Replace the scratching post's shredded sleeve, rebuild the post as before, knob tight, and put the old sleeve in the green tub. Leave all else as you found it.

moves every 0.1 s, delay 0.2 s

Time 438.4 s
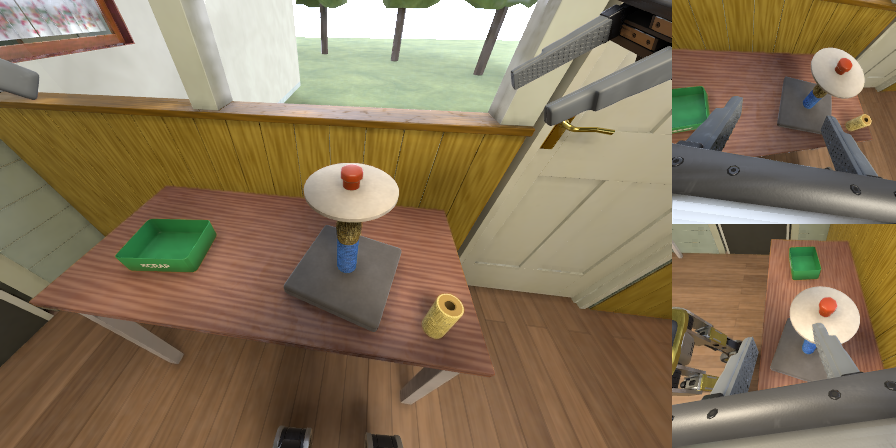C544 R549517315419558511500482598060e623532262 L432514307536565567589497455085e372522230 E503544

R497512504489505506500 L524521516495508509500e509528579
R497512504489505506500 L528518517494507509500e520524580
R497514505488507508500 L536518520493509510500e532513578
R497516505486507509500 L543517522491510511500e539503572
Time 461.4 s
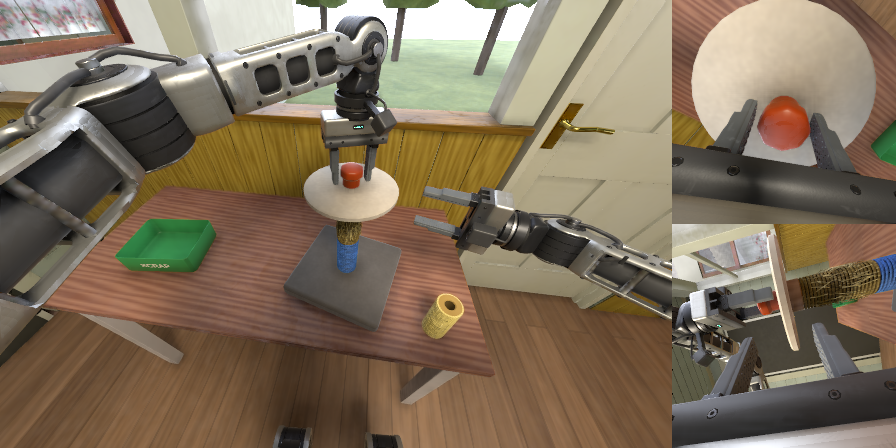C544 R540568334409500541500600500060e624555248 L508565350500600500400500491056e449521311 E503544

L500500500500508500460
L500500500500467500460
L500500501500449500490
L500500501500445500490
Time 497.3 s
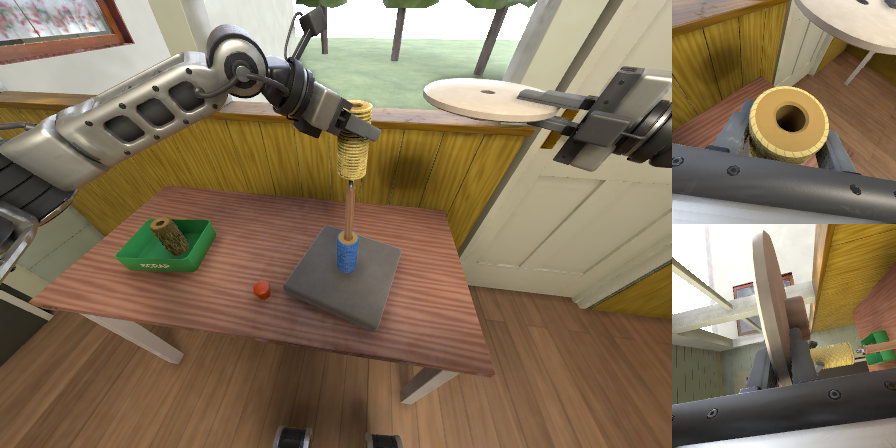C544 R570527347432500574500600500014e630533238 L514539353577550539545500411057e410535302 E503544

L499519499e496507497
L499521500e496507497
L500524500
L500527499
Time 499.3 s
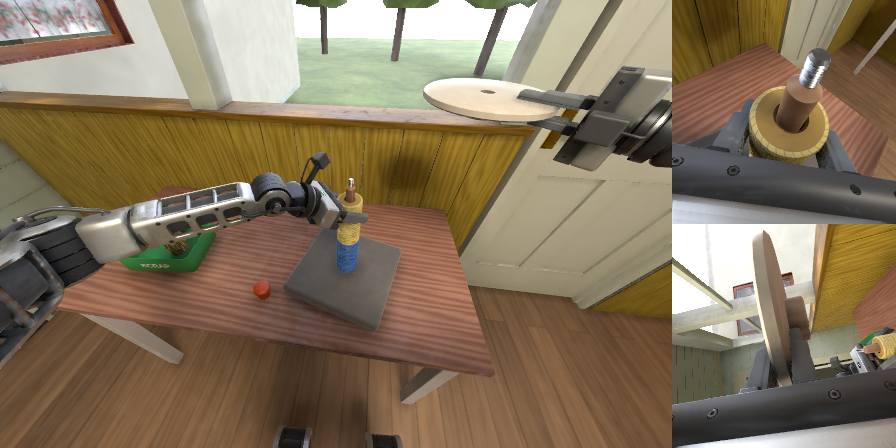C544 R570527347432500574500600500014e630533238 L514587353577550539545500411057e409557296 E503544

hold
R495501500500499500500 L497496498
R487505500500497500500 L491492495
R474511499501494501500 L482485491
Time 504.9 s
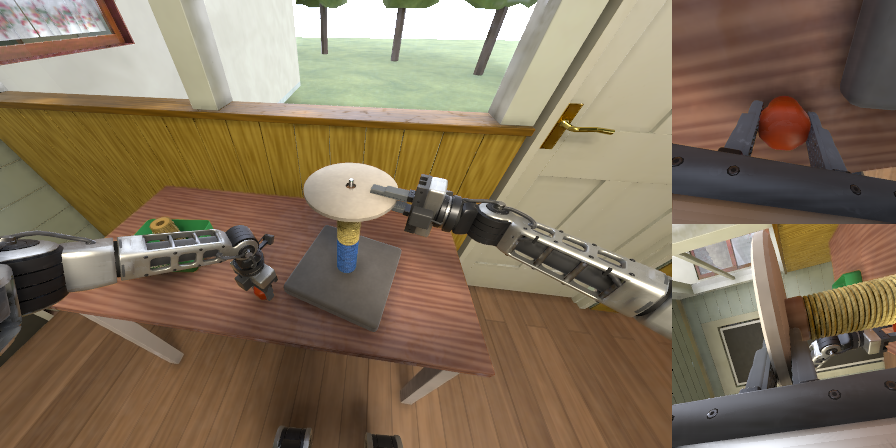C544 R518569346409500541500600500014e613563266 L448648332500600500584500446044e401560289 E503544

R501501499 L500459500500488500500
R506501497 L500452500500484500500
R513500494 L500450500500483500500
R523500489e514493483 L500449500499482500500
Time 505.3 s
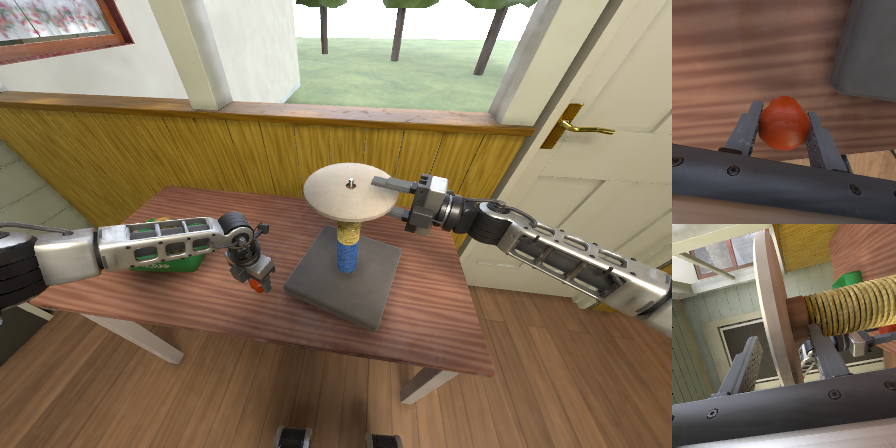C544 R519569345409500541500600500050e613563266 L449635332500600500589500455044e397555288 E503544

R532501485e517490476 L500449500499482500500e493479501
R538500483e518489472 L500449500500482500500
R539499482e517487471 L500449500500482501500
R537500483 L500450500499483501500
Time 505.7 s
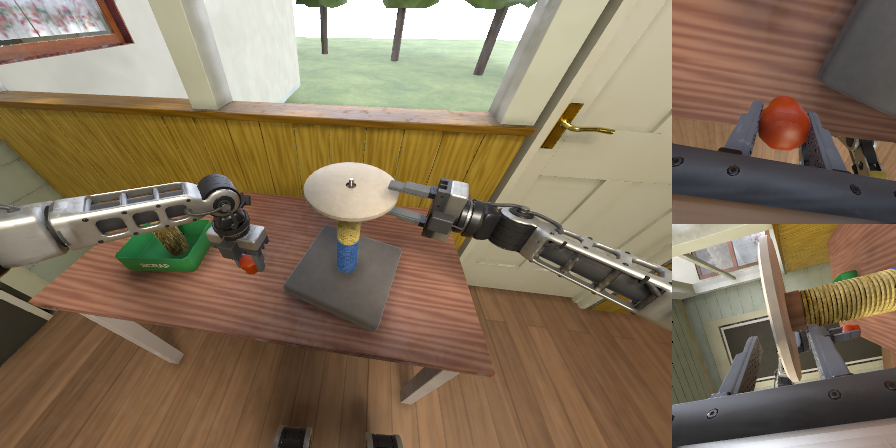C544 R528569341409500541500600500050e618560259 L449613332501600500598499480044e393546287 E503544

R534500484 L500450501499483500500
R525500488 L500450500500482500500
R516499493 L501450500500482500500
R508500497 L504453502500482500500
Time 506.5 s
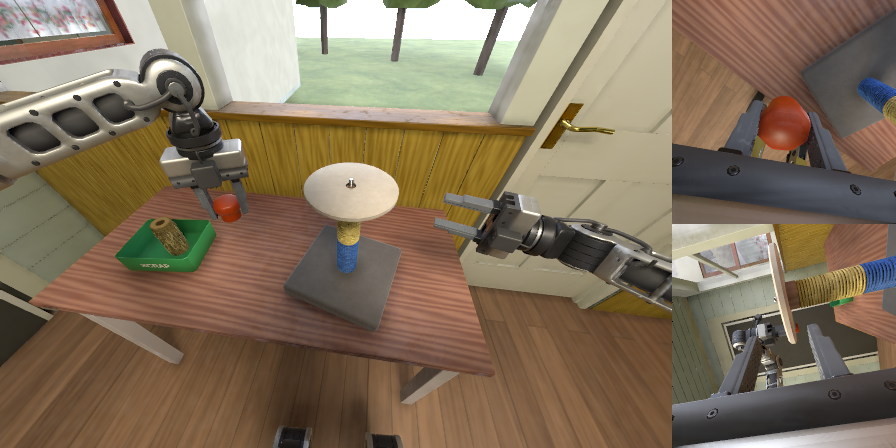C544 R549569332409500541500600500050e626552244 L450570332500600500594500535044e393531290 E503544

L533484510500482500500e526476517
L539491512500482500500e531480518
L544496514500482500500e537488520
L547500514500482500500e542492520
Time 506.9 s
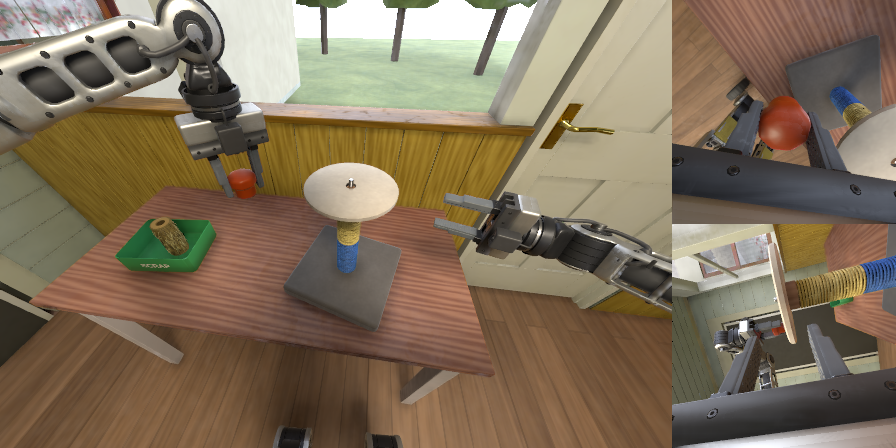C544 R549569332409500541500600500050e626552244 L461559336500600500581500558044e403521297 E503544

L548501515501482500500
L549501515501483500500
L549501514500483499500
L547501514500483499500
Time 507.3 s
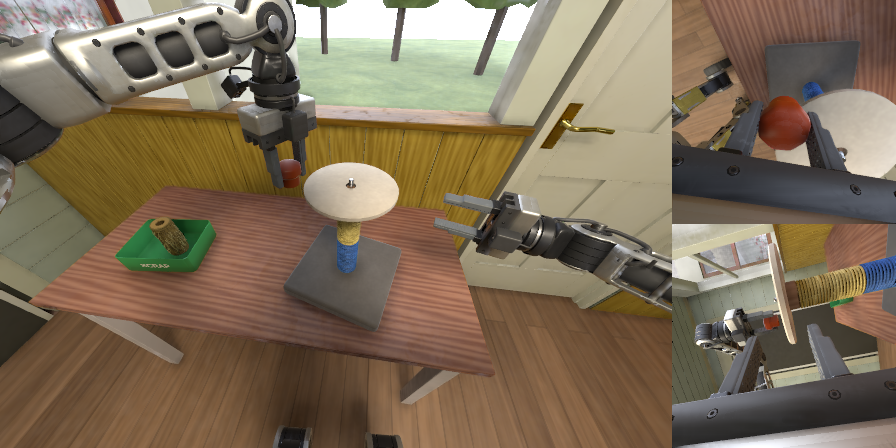C544 R549569332409500541500600500050e626552244 L482558342499600500562500578044e421517306 E503544

L543501513501484500500
L533500510501488500500
L522500507501492500500
L510500504500496500500
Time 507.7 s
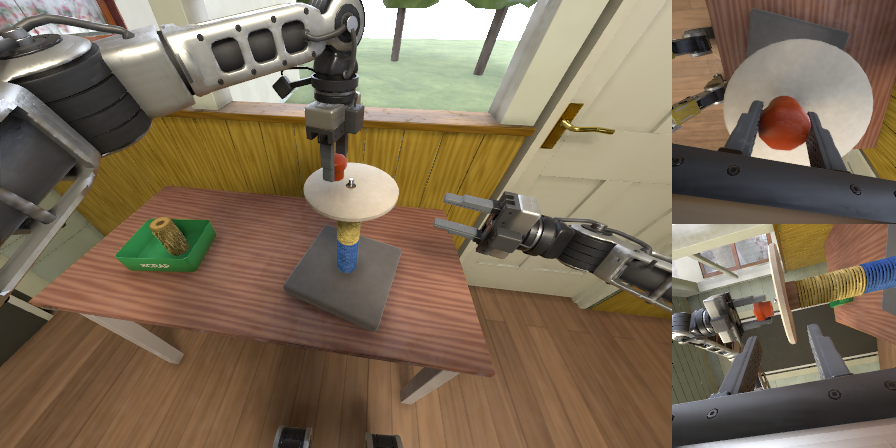C544 R549569332409500541500600500050e626552244 L502559348500600500540500592044e443516310 E503544

L503500501
L500500500500500499500
hold
hold
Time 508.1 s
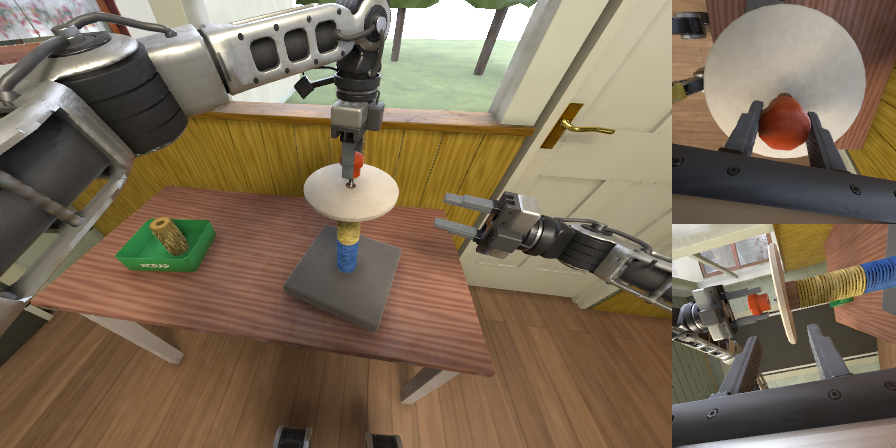C544 R549569332409500541500600500050e626552244 L508559350500600500533500594044e450515310 E503544

hold
hold
hold
R500501500
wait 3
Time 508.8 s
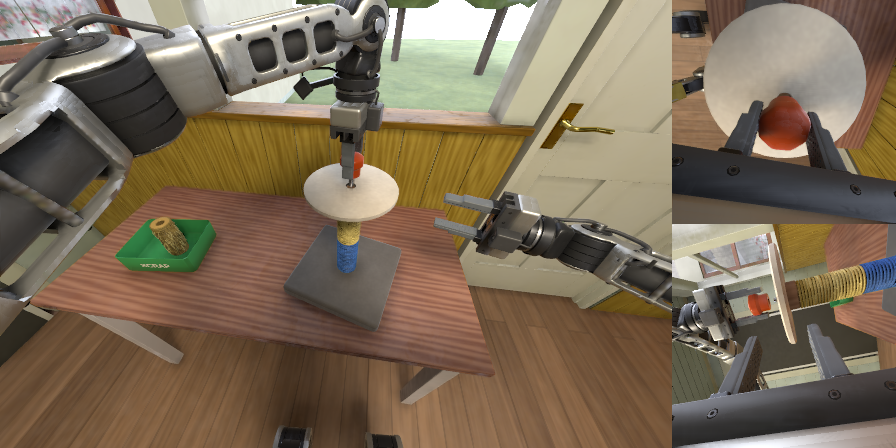C544 R549569332409500541500600500050e626552244 L508559350500600500533500594044e450516310 E503544

L500504500
L501508500
L501509500
L500509500
L500508500
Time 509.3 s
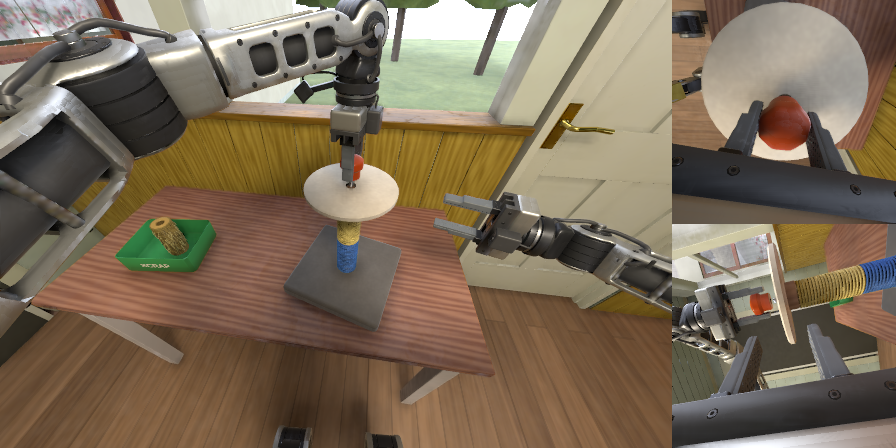C544 R549569332409500541500600500050e626552244 L508561350500600500533500594044e449516310 E503544

L500507500500504500500
L500504500500523500500
L500502500500543500500
L500502500500552500500
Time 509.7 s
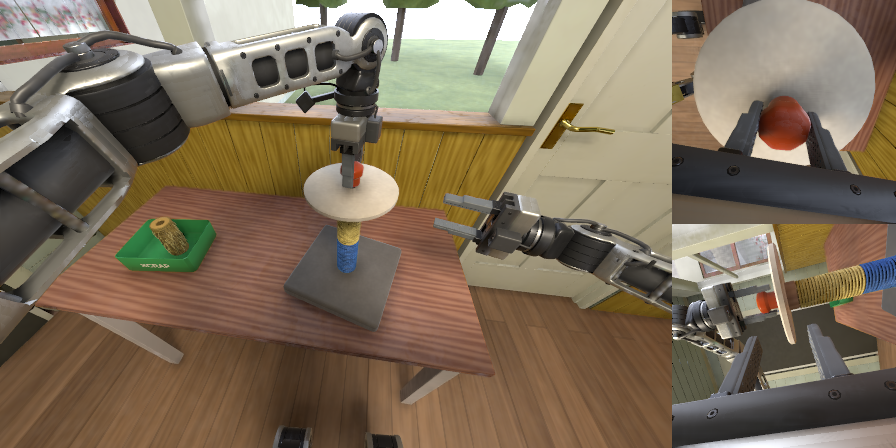C544 R549569332409500541500600500050e626552244 L509564350500600500535500594044e449518310 E503544

L500502501500555500500
L500502501500555500500
L500502501500555500500
L501502501500555500500
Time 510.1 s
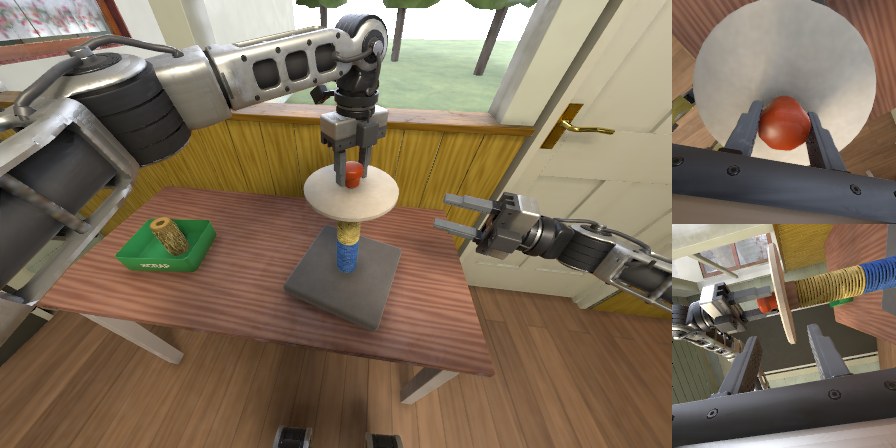C544 R549569332409500541500600500050e626552244 L508564350500600500583500556044e449519310 E503544

L501502501500555500500
L501502501500555500500
R501500500 L501502501500555500500
L501502500500555500500
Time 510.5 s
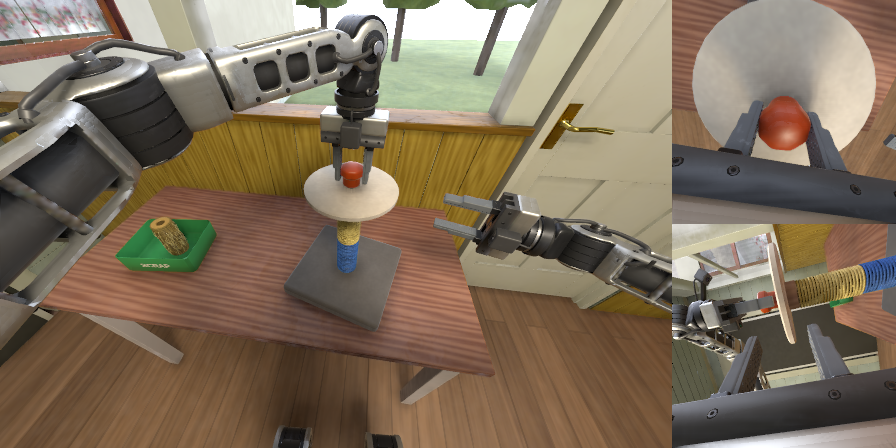C544 R549569332409500541500600500050e626552244 L509564350500600500594500467044e449520310 E503544

L501502500500555500500
L501502500500555500500
L501502500500555500500
L501502500499555500500
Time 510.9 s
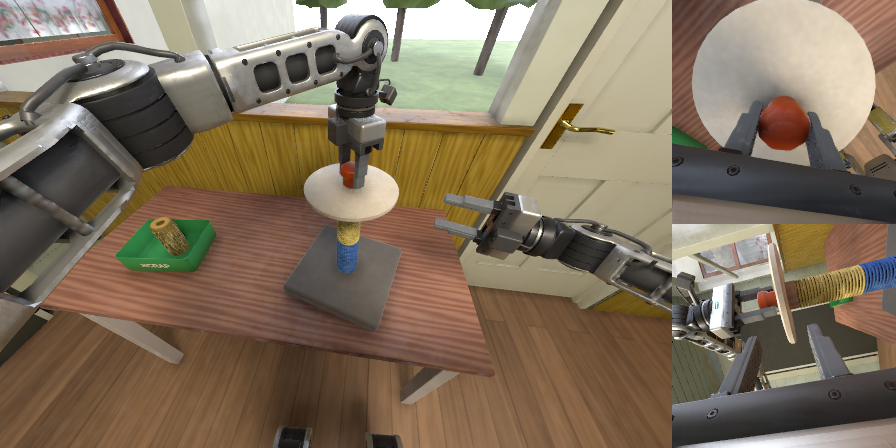C544 R549569331409500541500600500050e626552244 L508564350500600500539500408044e449520310 E503544

L501502500499556500500
L501502500499556500500
L501502500499555500500
L501502499499555500500
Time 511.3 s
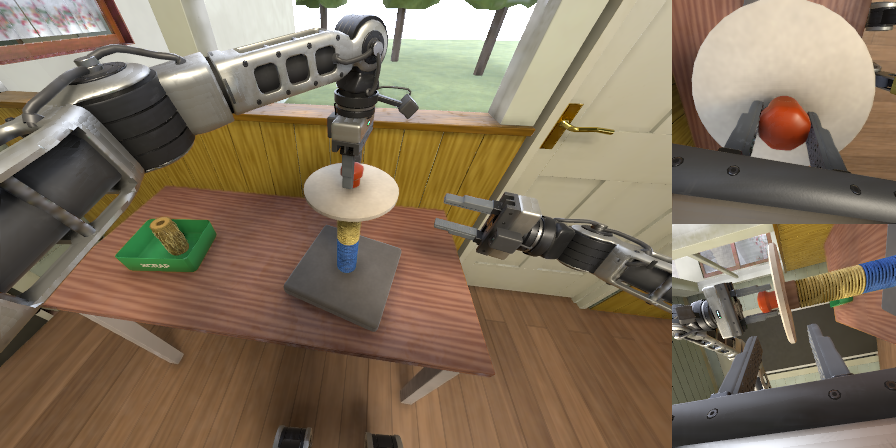C544 R549569331409500541500600500050e626552244 L508564350500600500469500405044e449521311 E503544

L501502499500555500500
L501502499500555500500
L501502499499555500500
L501502499499555500500
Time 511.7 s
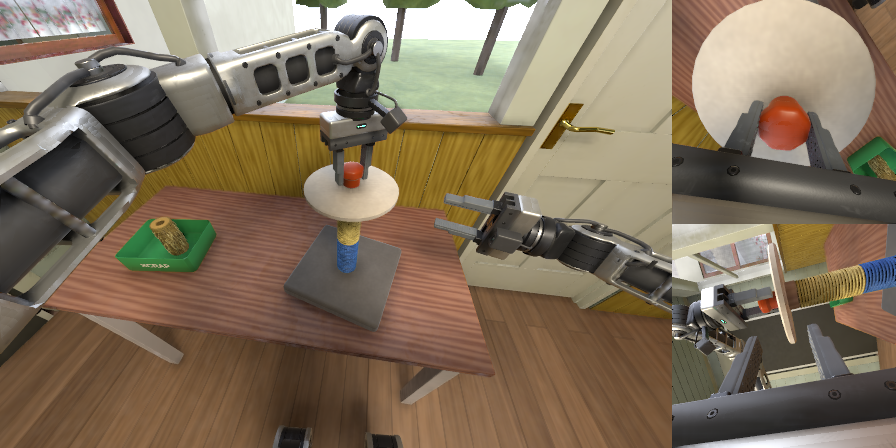C544 R549569331409500541500600500050e626552244 L508564350500600500409500459044e449521311 E503544

L500502499500552500500
L500502499500532500500
L500502499500511500500
hold
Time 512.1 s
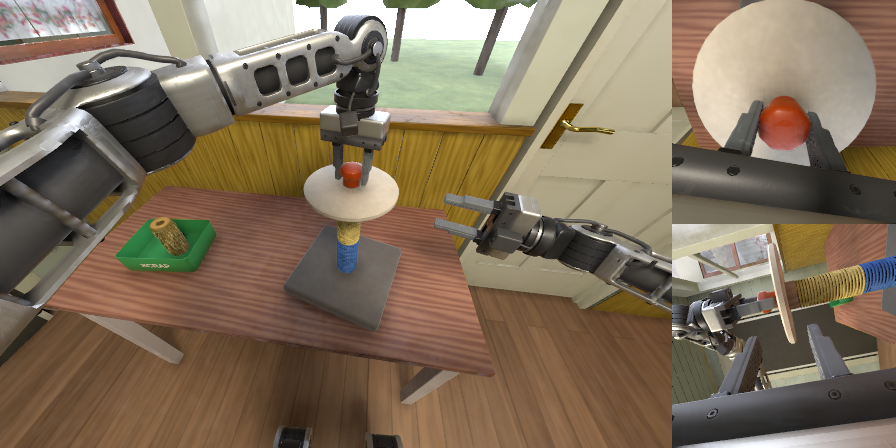C544 R549569331409500541500600500050e626552244 L508565350500600500412500547044e449521311 E503544

hold
L500500500
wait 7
L500501500500477500512
L500502499500454501500
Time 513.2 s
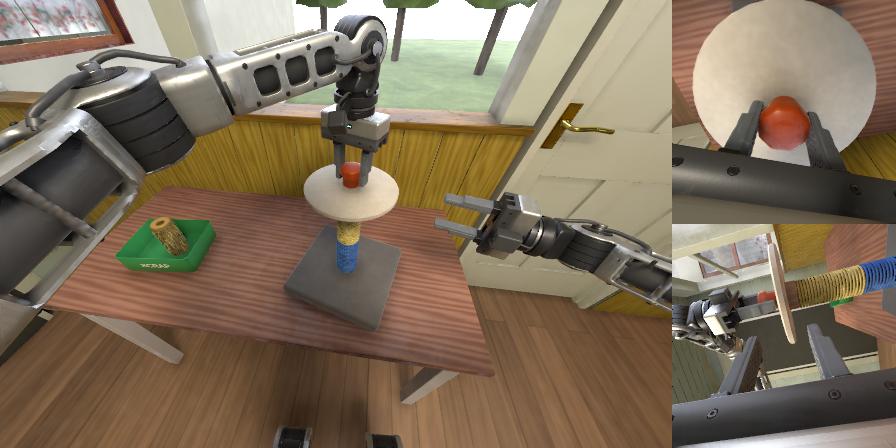C544 R549569331409500541500600500050e626552244 L508565350500600500417500556044e449521311 E503544

L500502499500447501500
L500500500500446500500
L500500500500445499500
L500500500500446500500
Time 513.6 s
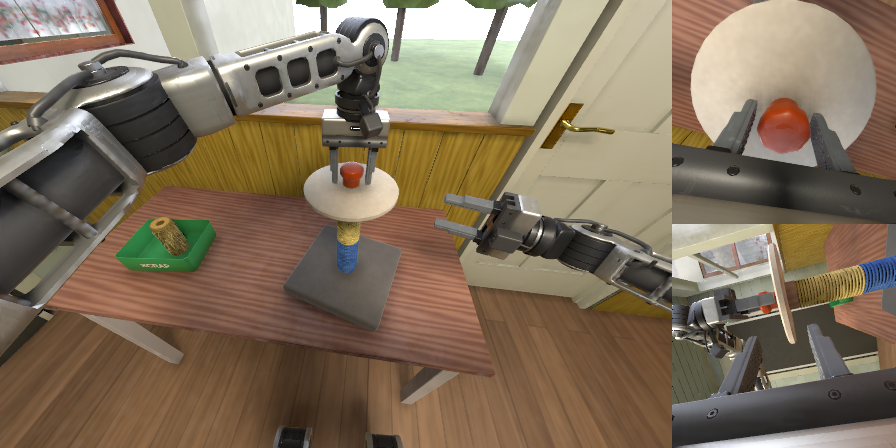C544 R549569331409500541500600500050e626552244 L508565350499600500400499505056e449521311 E503544

L500500500500446500500
L500499500500445500500
L500500500500445500500
L500500500500446500500
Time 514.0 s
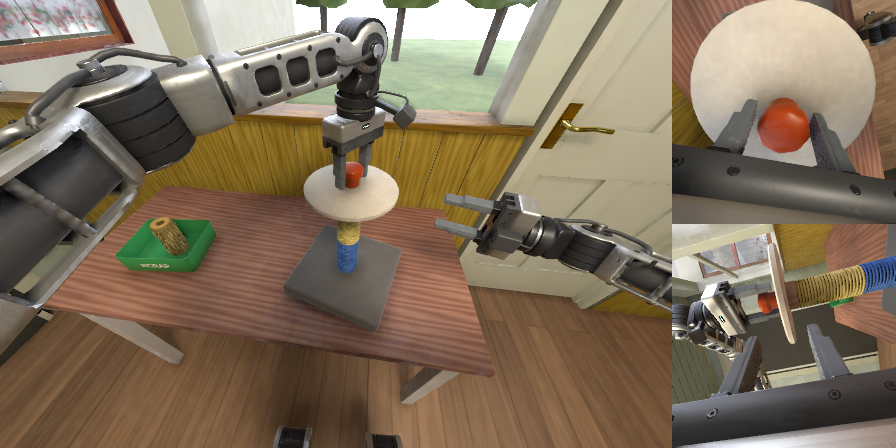C544 R549569331409500541500600500050e626552244 L508565350500600500437500423056e449521311 E503544

L500500500500446500500
L500500500500446500500
L500500500500446500500
L500499500500445500500
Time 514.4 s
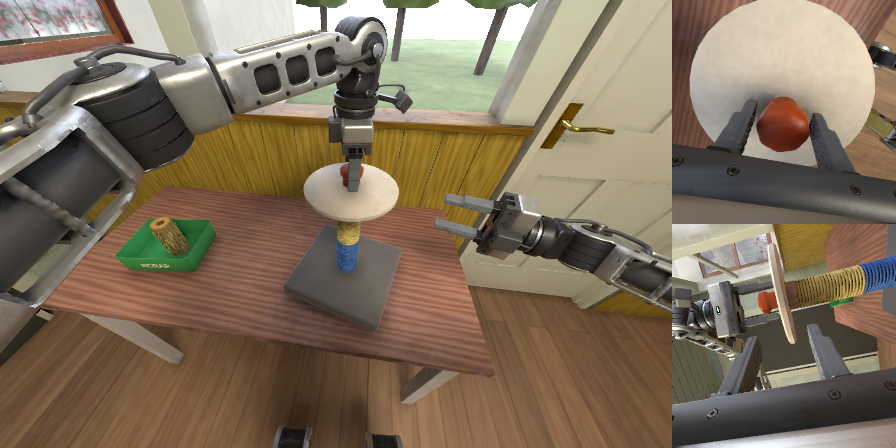C544 R549569331409500541500600500050e626552244 L508565350500600500514500401056e449521310 E503544

L500499500500445500500
L500500500500446500500
L500500500500446501500
L500500500500446501500
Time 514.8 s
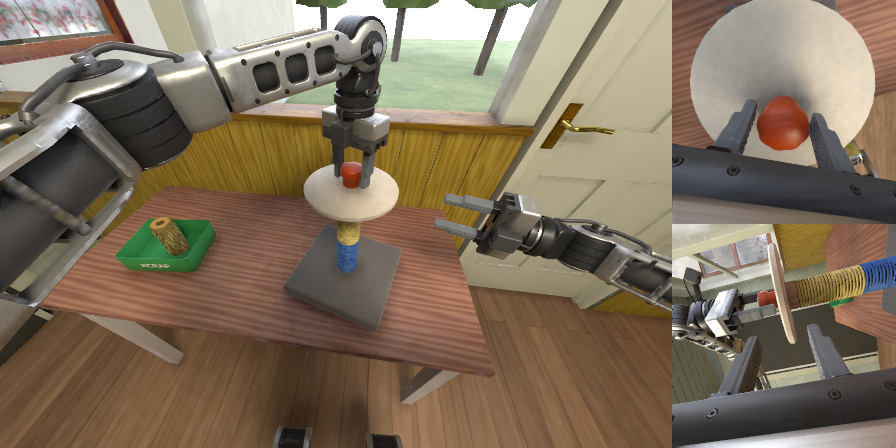C544 R549569331409500541500600500050e626552244 L508565350501600500582499443056e449520310 E503544

L500500500500445500500
L500500500500445500500
L500500500500446500500
L500500500500446500500
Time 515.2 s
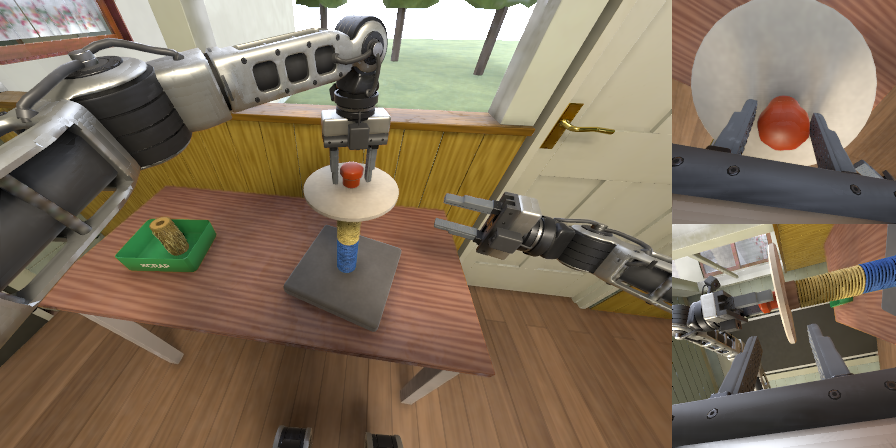C544 R549569331409500541500600500050e626552244 L508565350500600500597500522056e449519310 E503544

L499499500500446500500
L500499500500446501500
L500500500500445501500
L500500500500453500460
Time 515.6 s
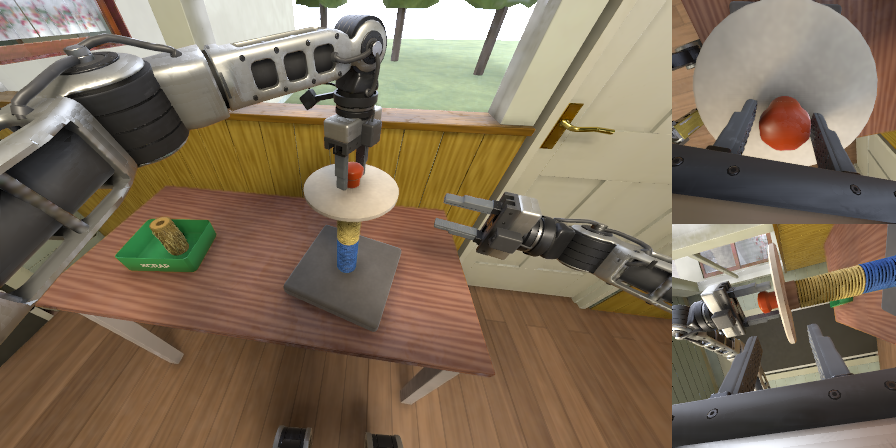C544 R549569331409500541500600500050e626552244 L508565350500600500559500581056e449519310 E503544

L500500500500492500460
L500500499500533500460
L500500499500551500490
L500500499500554500490
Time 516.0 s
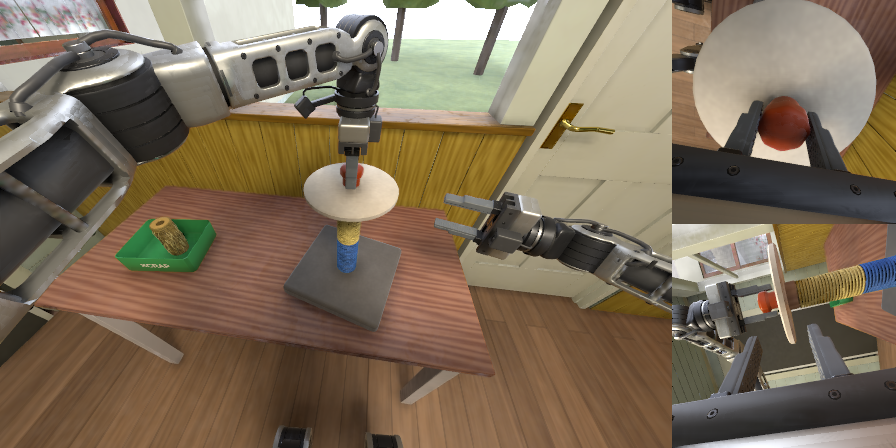C544 R549569331409500541500600500050e626552244 L508564350500600500517500598044e449518310 E503544

L500500499500555500490
L500500499499555500500
L500500499499555500500
L500500499500555500500
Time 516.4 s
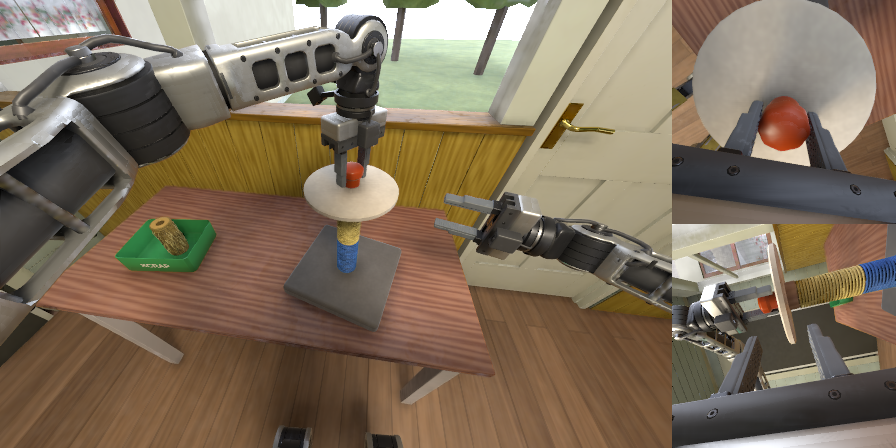C544 R549569331409500541500600500050e626552244 L508565350500600500584500555044e449519310 E503544

L500500499500555500500
L500500499499555500500
L500500499500555500500
L500500499500555500500
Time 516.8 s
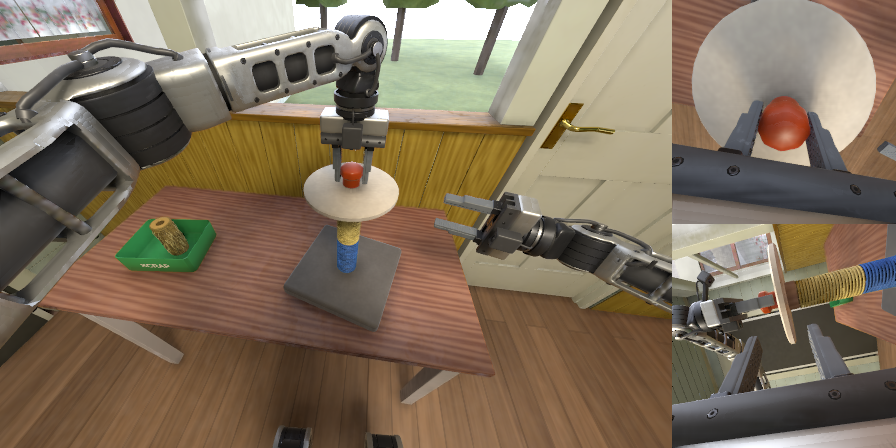C544 R549569331409500541500600500050e626552244 L508565350500600500597500475044e449519310 E503544

L500500499500555500500
L500500499500554500500
L500500499500554500500
L500500499500555500500
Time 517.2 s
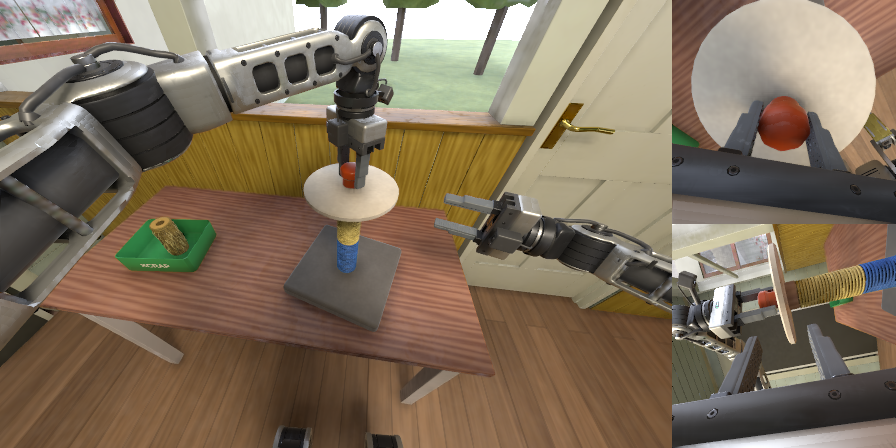C544 R549569331409500541500600500050e626552244 L508565350500600500546500411044e449520310 E503544

L500500499500555500500
L500500499500555500500
L500500499500555500500
L500500499500555500500
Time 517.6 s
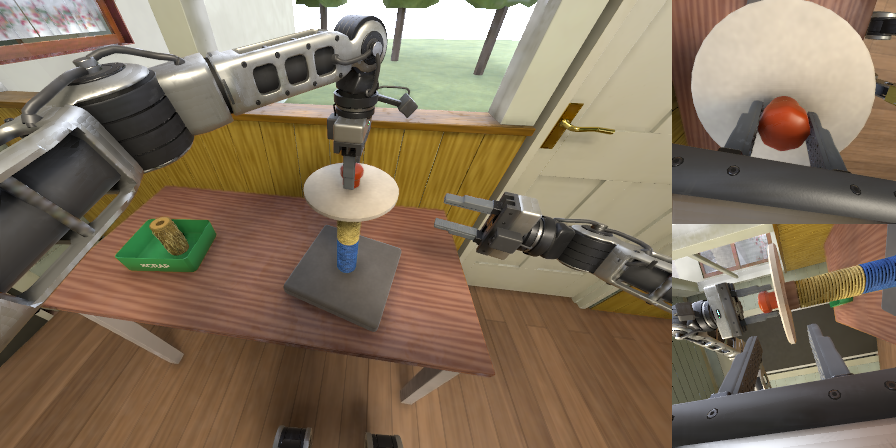C544 R549569331409500541500600500050e626552244 L508565350500600500466500406044e449521310 E503544

L500500499500554500500
L500500499500554500500
L500500499500555500500
L500500499500555500500
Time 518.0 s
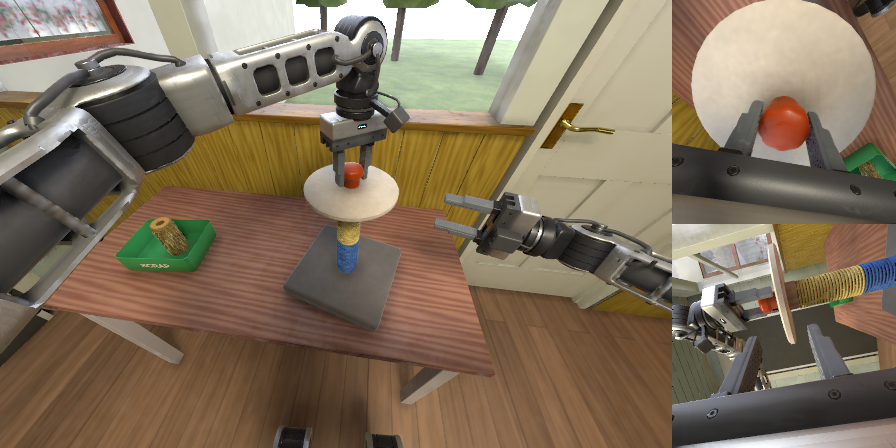C544 R549569331409500541500600500050e626552244 L508565350500600500408500461044e449521310 E503544

L500500499500555500500
L500500499500551500500
L500500499500532500500
hold
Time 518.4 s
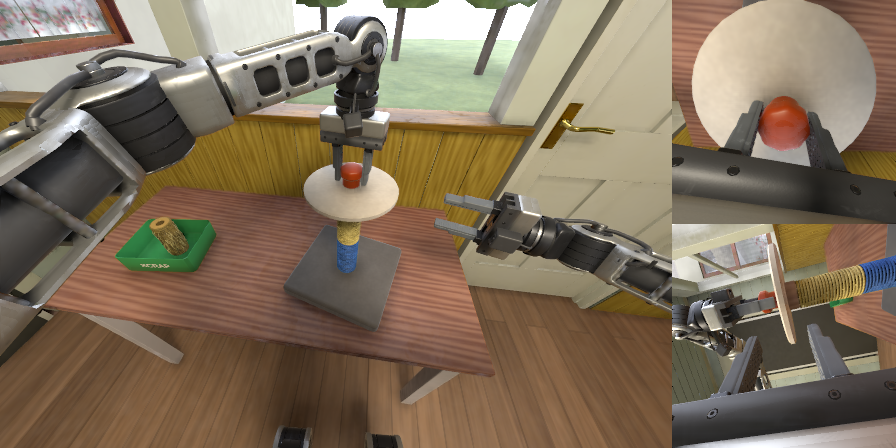C544 R549569331409500541500600500050e626552244 L508565350500600500409500542044e449521310 E503544

hold
L500500499500500500500
hold
L500500499500496500512
L500500499500476500500
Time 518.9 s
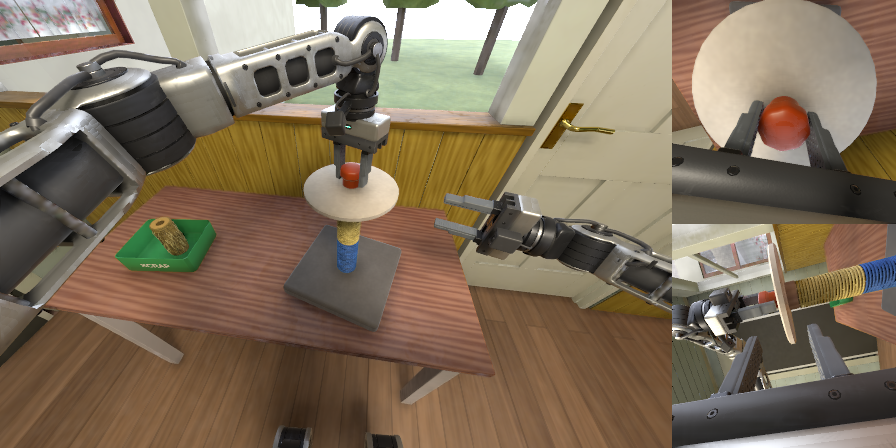C544 R549569331409500541500600500050e626552244 L508565350500600500419500558044e449521311 E503544

L500500500500456500500
L500500501500447500500
L500500500500445500500
L500500500500445500500
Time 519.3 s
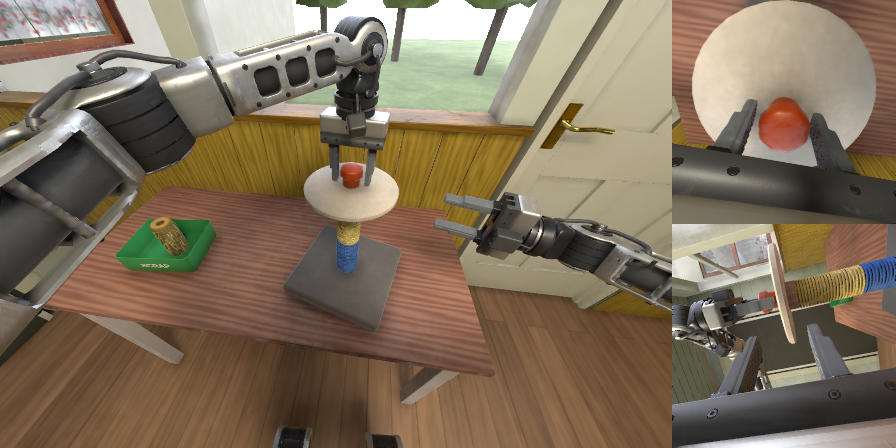C544 R549569331409500541500600500050e626552244 L508565350500600500402500518056e449521311 E503544

L500500500500445500500
L500500500500445500500
L500500500500445500500
L500500500500446500500
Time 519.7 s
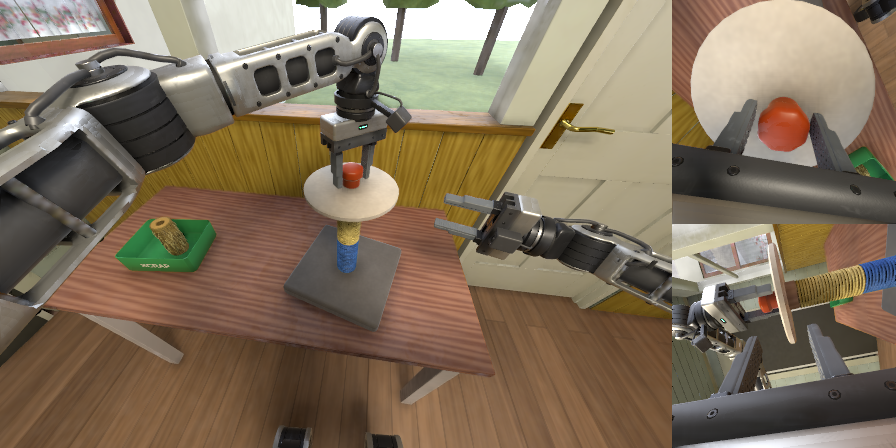C544 R549569331409500541500600500050e626552244 L508565350500600500421500439056e449521311 E503544

L500500500500446500500
L500500500500445500500
L500500500500445500500
L500500500500445500500
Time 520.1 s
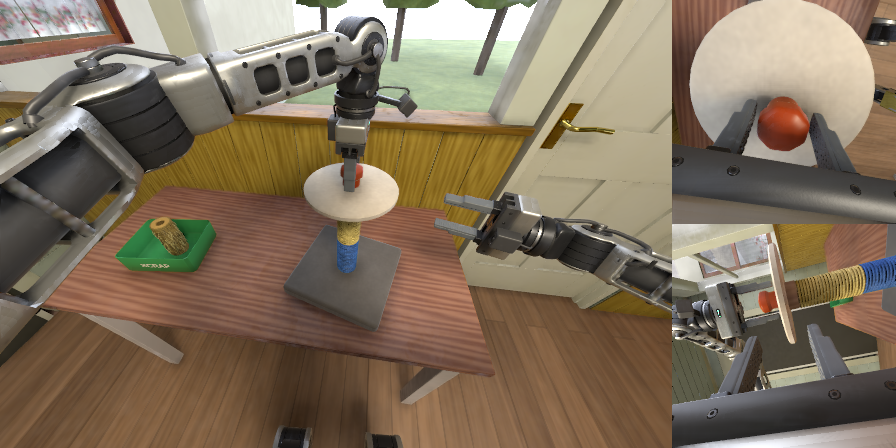C544 R549569331409500541500600500050e626552244 L508565350500600500492500400056e449521310 E503544

L500500500500445500500
L500500500500445500500
L500500500500446500500
L500500500500446500500
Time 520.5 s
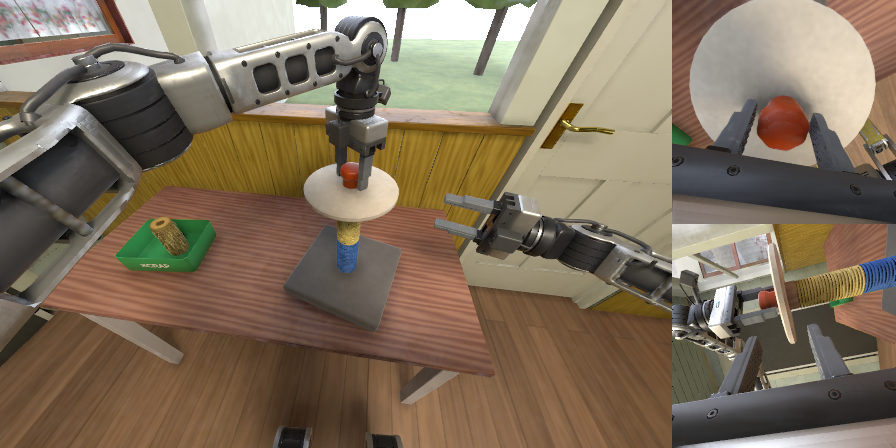C544 R549569331409500541500600500050e626552244 L508565350500600500568500427056e449520310 E503544

L500500500500445500500
L500500500500445501500
L499500500500445501500
L500500500500445500500
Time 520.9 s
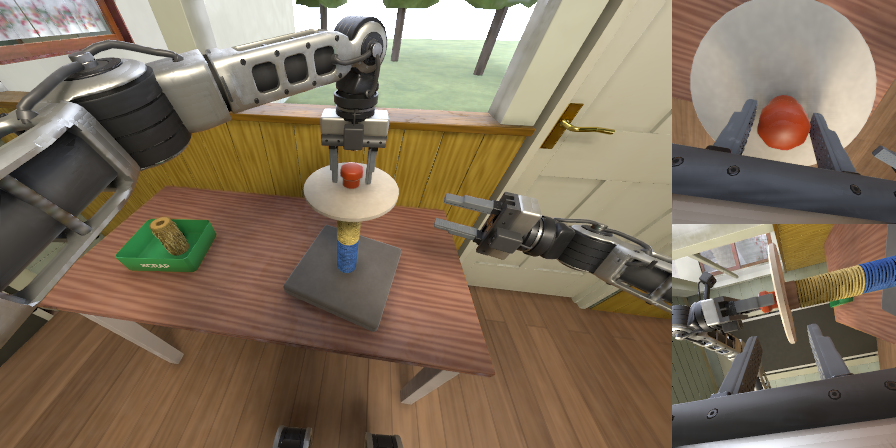C544 R549569331409500541500600500050e626552244 L509565350501600500600499491056e449520310 E503544

L500500500500445500500
L500500500500446500500
L500500500500446500500
L500500500500445500500
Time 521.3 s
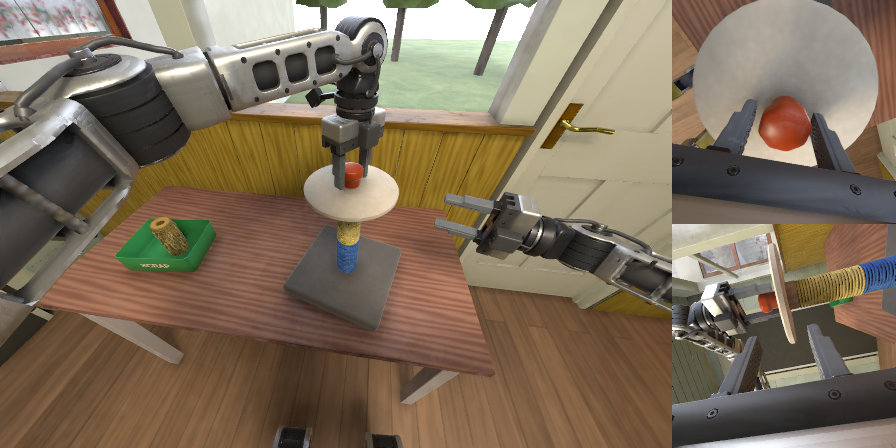C544 R549569331409500541500600500050e626552244 L508565350500600500574500568056e449519310 E503544

L500500500500453500460
L500500500500491500460
L500500499500532500460
L500500499500551500490
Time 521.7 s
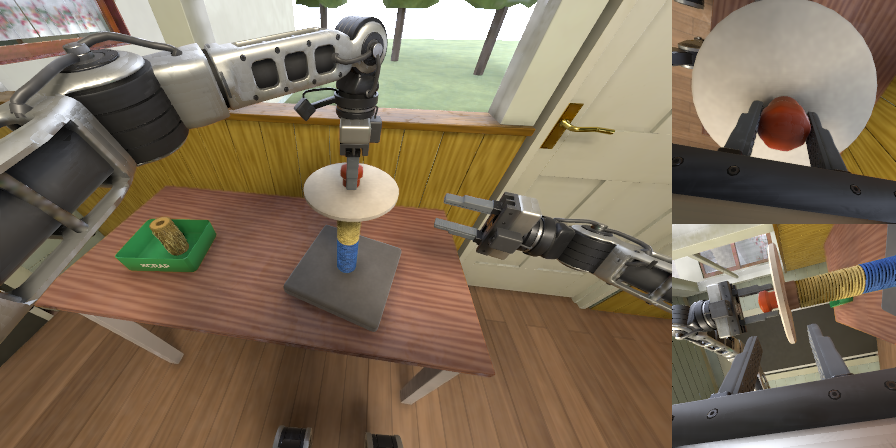C544 R549569331409500541500600500050e626552244 L508565350500600500504500600044e449518310 E503544

L500500499500555500490
L500500499500556500490
L500500499500556500500
L500500499500556500500
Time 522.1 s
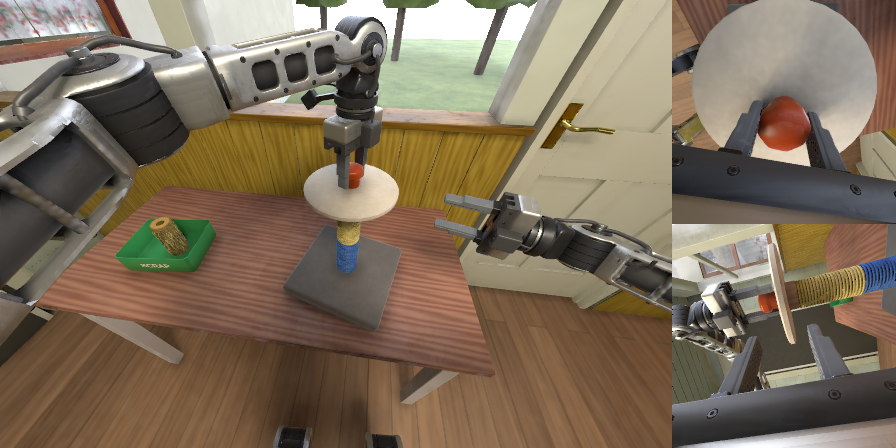C544 R549569331409500541500600500050e626552244 L508565350500600500570500572044e449519310 E503544

L500500499500556500500
L500500499500555500500
L500500499500555500500
L500500499500556500500
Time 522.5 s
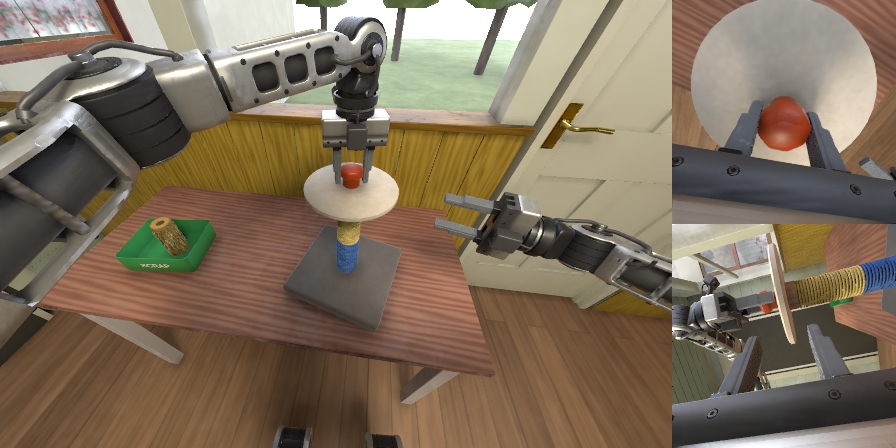C544 R549569331409500541500600500050e626552244 L508565350500600500600500496044e449520310 E503544

L500500499500556500500
L500500499500555500500
L500500499500555500500
L500500499500556500500
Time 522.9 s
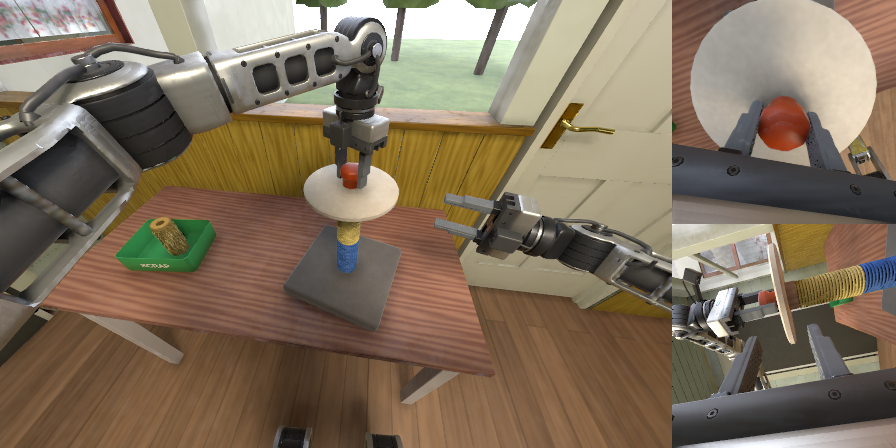C544 R549569331409500541500600500050e626552244 L508565350500600500572500431044e449520310 E503544

L500500499500556500500
L500500499500555500500
L500500499500555500500
L500500499500556500500
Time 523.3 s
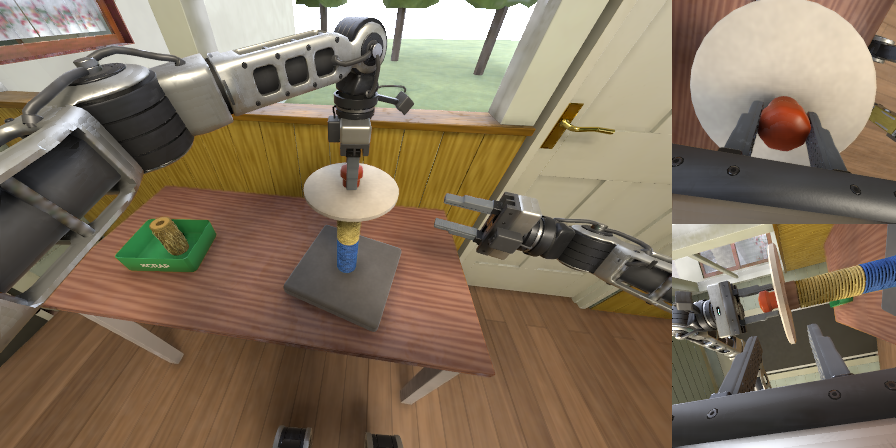C544 R549569331409500541500600500050e626552244 L508565350500600500487500401044e449521310 E503544

L500500499500556500500
L500500499500555500500
L500500499500555500500
L500500499500556500500
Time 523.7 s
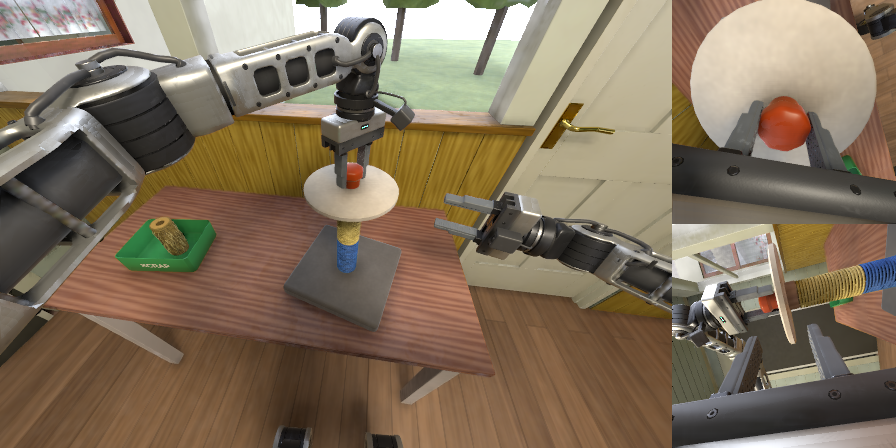C544 R549569331409500541500600500050e626552244 L508565350500600500418500443044e449521310 E503544

L500500499500556500500
L500500499500555500500
L500500499500551500500
L500500499500533500500
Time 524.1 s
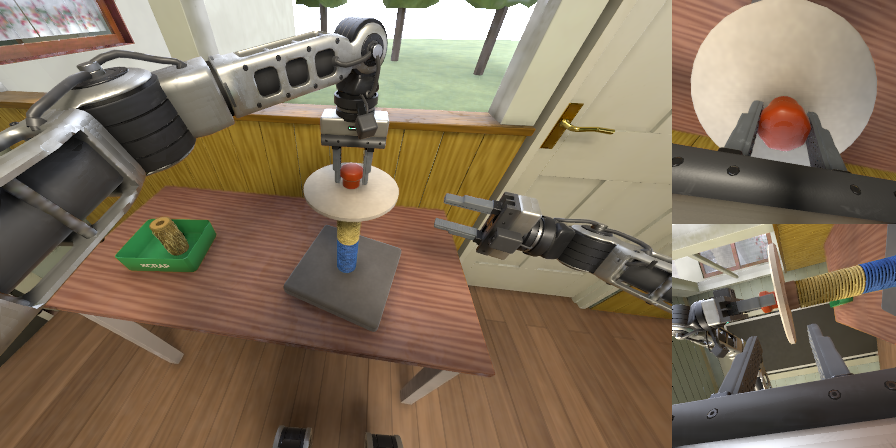C544 R549569331409500541500600500050e626552244 L508565350500600500402500522044e449521311 E503544

hold
hold
hold
L500500499500478500512
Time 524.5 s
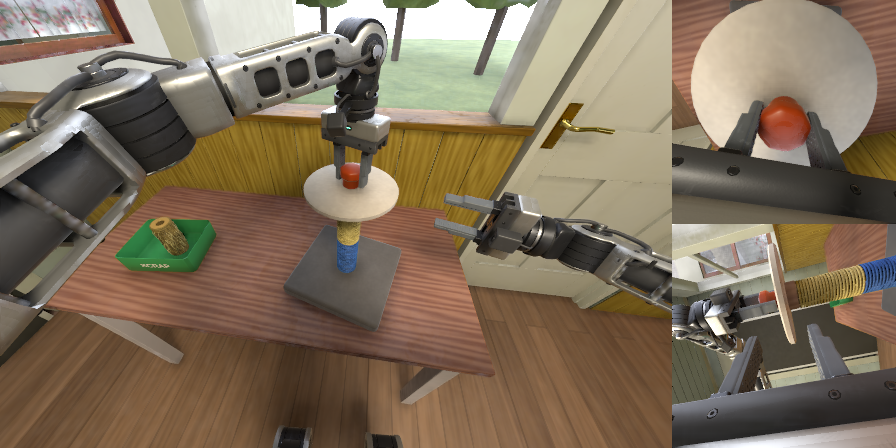C544 R549569331409500541500600500050e626552244 L508565350500600500418500557044e449522311 E503544

L500500499500455500500
L500500499500446500500
L500499500500445500500
L500500500500445500500
